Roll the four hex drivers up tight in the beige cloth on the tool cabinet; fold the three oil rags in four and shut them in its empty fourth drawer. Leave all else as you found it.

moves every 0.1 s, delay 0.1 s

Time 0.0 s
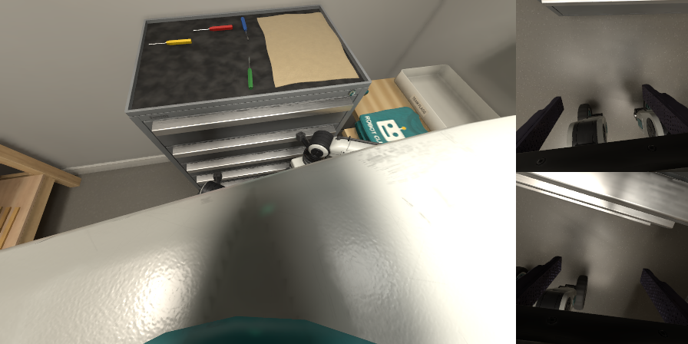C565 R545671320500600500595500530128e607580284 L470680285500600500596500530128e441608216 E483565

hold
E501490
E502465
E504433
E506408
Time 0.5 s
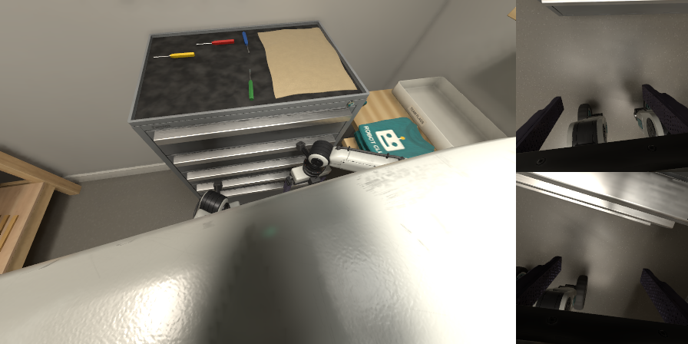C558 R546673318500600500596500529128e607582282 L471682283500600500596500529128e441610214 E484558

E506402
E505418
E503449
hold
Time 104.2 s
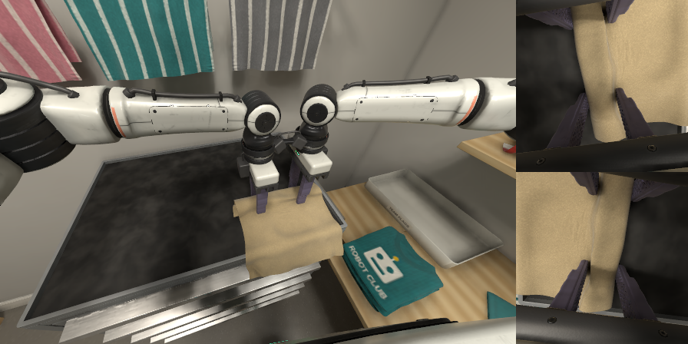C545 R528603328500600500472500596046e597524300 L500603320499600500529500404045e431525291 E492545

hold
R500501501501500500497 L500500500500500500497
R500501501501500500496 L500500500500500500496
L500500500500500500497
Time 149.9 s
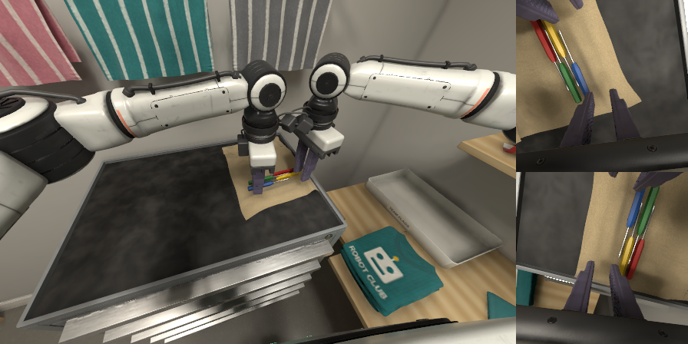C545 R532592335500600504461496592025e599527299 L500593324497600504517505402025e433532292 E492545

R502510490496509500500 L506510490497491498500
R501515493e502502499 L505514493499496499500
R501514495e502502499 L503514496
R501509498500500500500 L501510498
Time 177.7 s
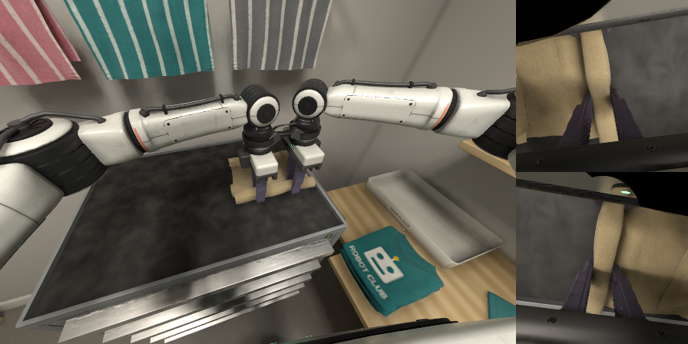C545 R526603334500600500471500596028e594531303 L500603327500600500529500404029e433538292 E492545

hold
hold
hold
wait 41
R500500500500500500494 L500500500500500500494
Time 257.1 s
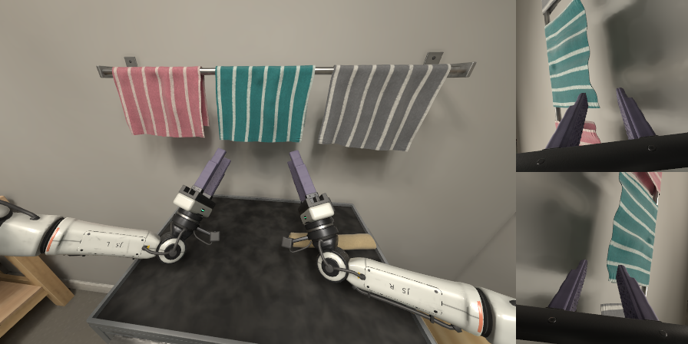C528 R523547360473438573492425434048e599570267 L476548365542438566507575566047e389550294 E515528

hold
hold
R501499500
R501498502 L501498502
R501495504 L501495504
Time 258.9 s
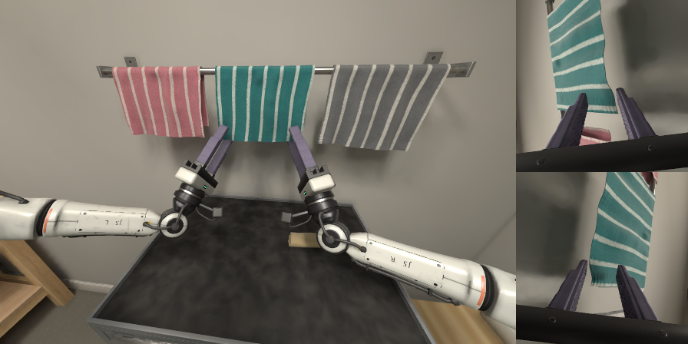C528 R523532365473438573492425434048e599564269 L478533370542438566507575566047e389544294 E515528

hold
hold
R500500500500500500493 L500501500500500500493
hold
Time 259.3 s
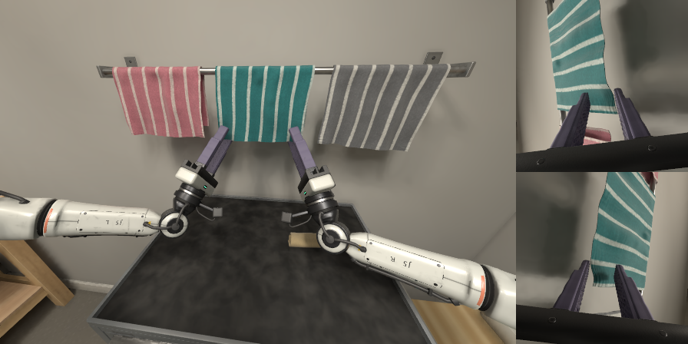C528 R523532365473438573492425434034e599564269 L478533370542438566507575566033e389545294 E515528

R500500500500500500497 L500500500
R500500500500500500493 L500500500500500500493
R500500500500500500493
R500500500500500500493 L500500500500500500493
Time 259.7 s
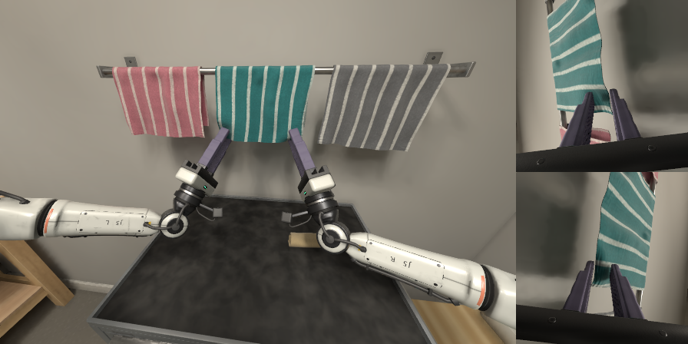C528 R523532365473438573492425434024e599564269 L478533370542438566507575566026e389545294 E515528

R500500500500500500493
hold
L500500500500500500497
hold
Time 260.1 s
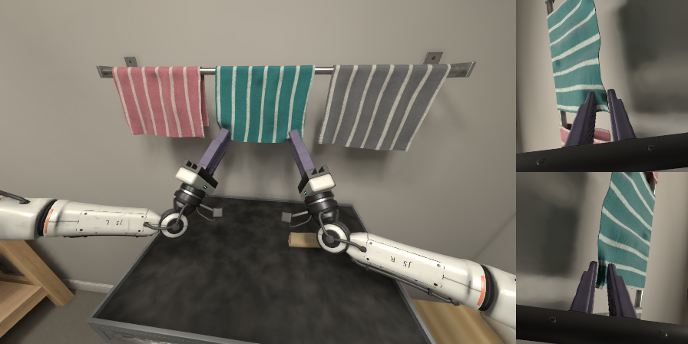C528 R523532365473438573492425434017e599564269 L478533370542438566507575566016e389545294 E515528

hold
R500500500500500500493 L500500500500500500494
hold
R500500500500500500496 L500500500500500500497
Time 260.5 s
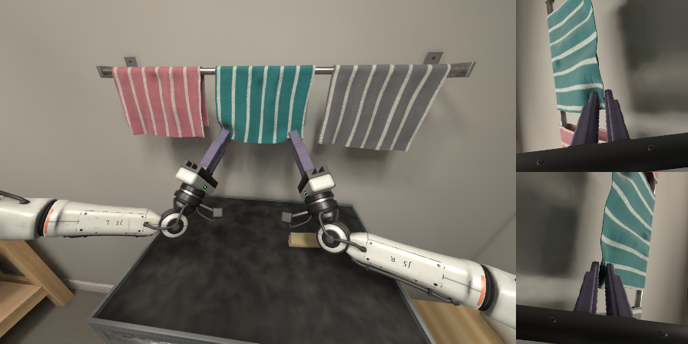C528 R523532365473438573492425434011e599564269 L478533370542438566507575566010e389545294 E515528

hold
L500500500500500500497
hold
R500500500500500500497
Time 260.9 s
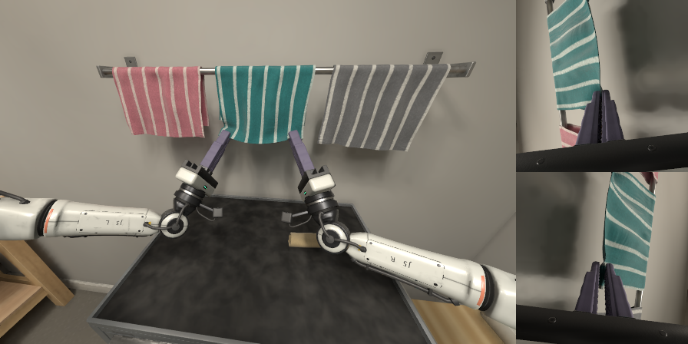C528 R523532365473438573492425434010e599564269 L478533370542438566507575566002e389545294 E515528

hold
R500500500500500500497
R500500500500500500497 L500500500500500500504
R500500500500500500497
R500500500500500500497
R500500500500500500497
R500500500500500500497
R500500500500500500497
R500500500500500500497
R500500500500500500497
R500500500500500500497
R500500500500500500497
R500500500500500500497
R500500500500500500497
R500500500500500500497
R500500500500500500497
R500502499498500500500e502496500 L499502499497500500500
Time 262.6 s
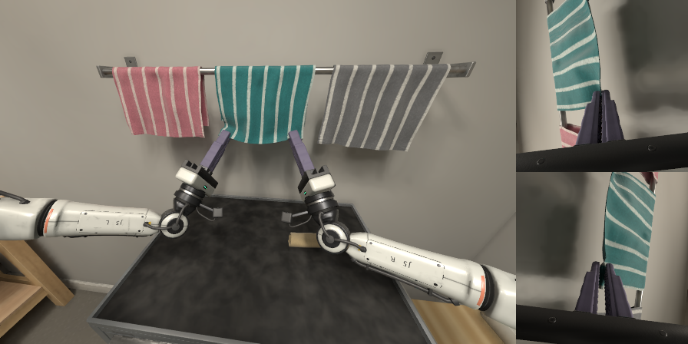C528 R523532365473438573492425434010e599564269 L478533370542438566507575566002e389545294 E515528

R500505497495500501497 L499504498494500500500
R501509495490500502497 L498507495490500501500
R501512493485500502497 L498510493485500502500
R500512492483500502497 L498511493483500502500
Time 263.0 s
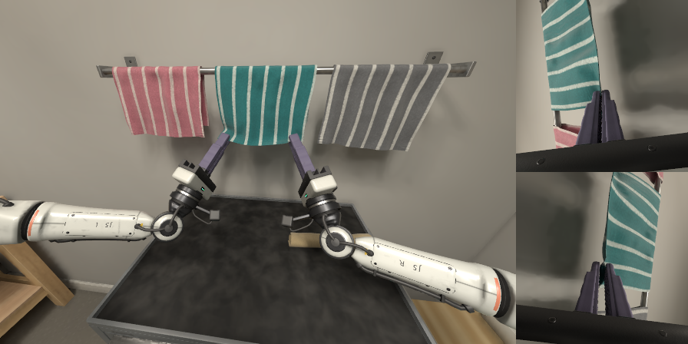C528 R523536363475446580494418443009e601563268 L477536369542446573506582557002e386544292 E515528

R501509493483500502500 L498510493483500502500
R501507495483500502500 L498507495483500502500
R500506496482500502500e507479499 L498505495482500502500
R500503496482500502500e506474500 L498503496482500502500
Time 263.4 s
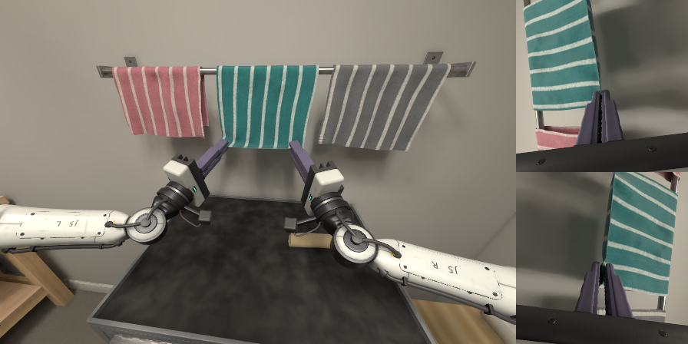C528 R523540360476471593497405469009e607557265 L476540365543472586503595530002e378541283 E515528

R499503496483500502500e504473501 L499502496483500502500
R499502497483500502500e502475501 L499502496483500502500
R500502497482500502497 L498502496482500502500
R499501495482500502500 L498502496482500502500
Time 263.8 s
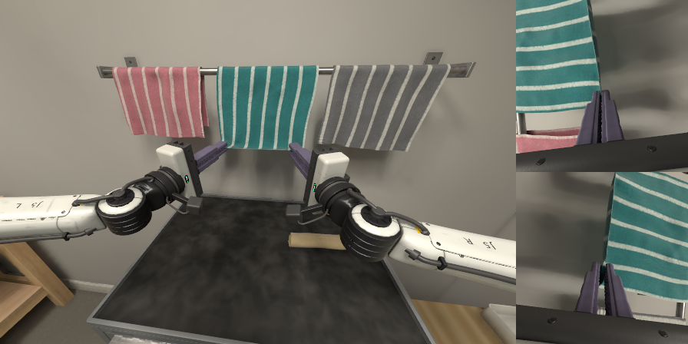C528 R523541358476495597499400495009e609546265 L476541364544496590501600504002e376537278 E515528

R499502495482500502500 L498502495482500502500
R498500495482500502500 L498501495482500502500
R498499495482500502500 L498500495482499502500
R498498494482500502500 L498498495482499502500
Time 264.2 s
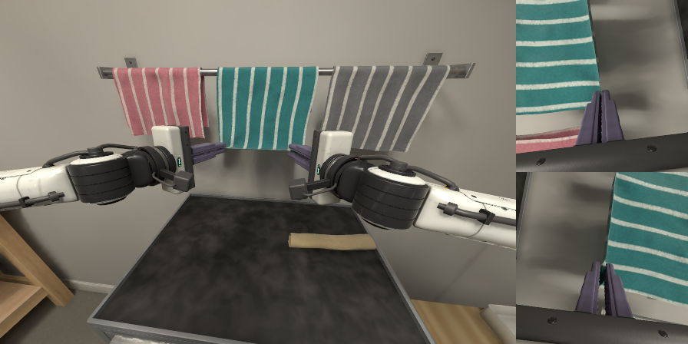C528 R522541356476520595502402522009e608534265 L475541361544521588498598478002e375531276 E515528

R498498494482501502497 L498497494482500502500
R497496493483500502500e493473498 L497497493482500502500e505481499
R496495491483500502500 L497496491482500502500
R497494489482500502500 L497494489482500502500
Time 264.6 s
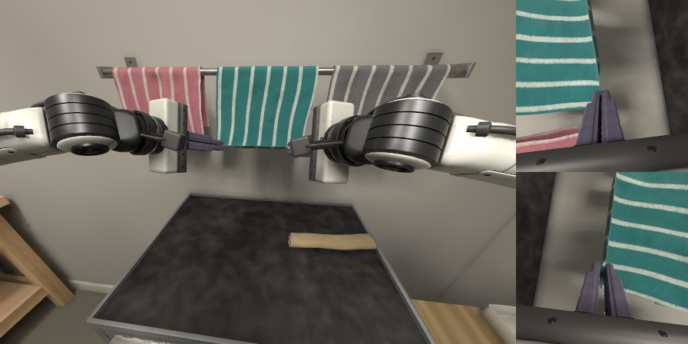C528 R521538353475543587505411546009e605523264 L474538358543544579495588453002e377523276 E515528

R496493487482500502500 L497493487482500502500
R495491482483500502500 L495491482482500502500
R493488476483500502500 L494488476483500502500
R491485471483500502500 L493485471483500502500
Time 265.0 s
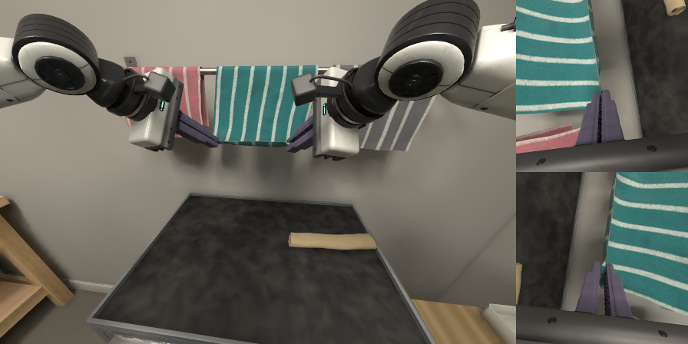C528 R519534345474564572507427568009e600515265 L472534350541564565493573432002e380517277 E515528

R491485467484500502500 L492485467483500502500e505484496
R491486466484500502500 L491486466483500502500e505484495
R491486466484500502500 L491486466484500502500e505486496
R491487468486500502500 L492486468486500501500
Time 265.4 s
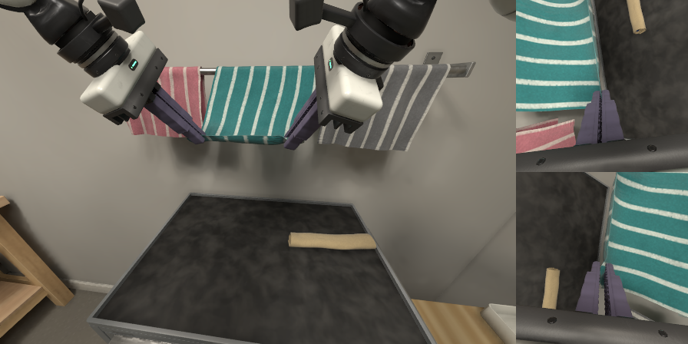C528 R515528332472577557509443582008e596509264 L468528338540578549491556418002e382512276 E515528

R492488469488500501497 L492488469488500501500
R492488470489500501504 L492488469488500502500
R491488469489500501500e490487497 L492488469488500502500
R492489469488500501500e491487495 L492489469488500501500
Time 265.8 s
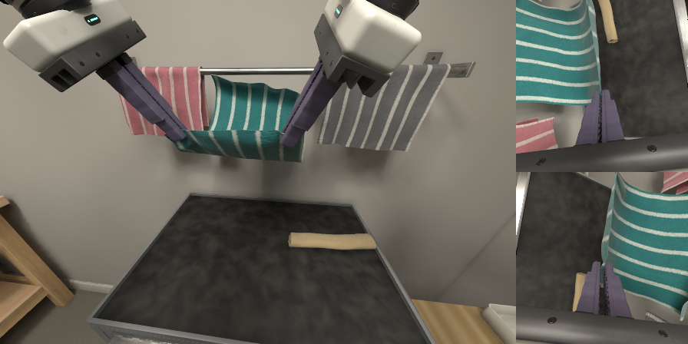C528 R511522316470587540510461592006e590503263 L465522322538587532490538408002e384507274 E515528

R492490468488500501504 L492490468489500501500
R492490468489500501504 L492490468489500502500e503491495
R493491469490500501500 L493490469489500502500e503491495
R495494476492500501500 L495493476491500501500e502495497
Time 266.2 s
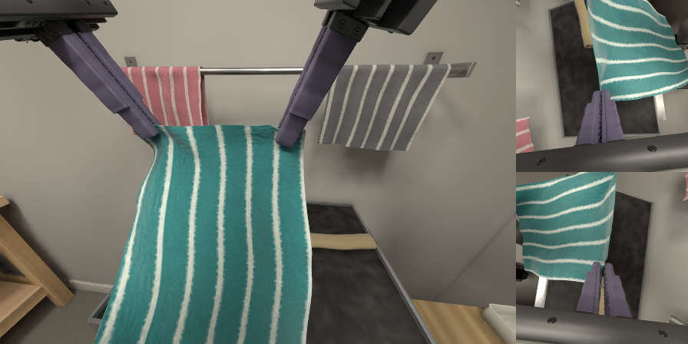C528 R508517302469592525511477597007e586498262 L461517308536592517490522403002e385503272 E515528

R496496486494500501500 L497497486494500501500e501498498
R498499494 L498499494
hold
hold
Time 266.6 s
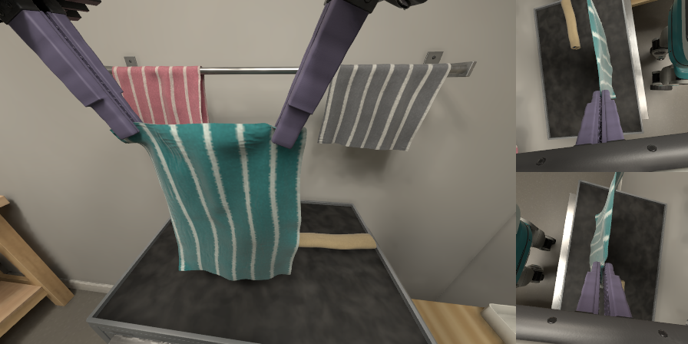C528 R507516298468593520511482598007e585497262 L460516304535593512490517402002e385502271 E515528

hold
hold
hold
hold
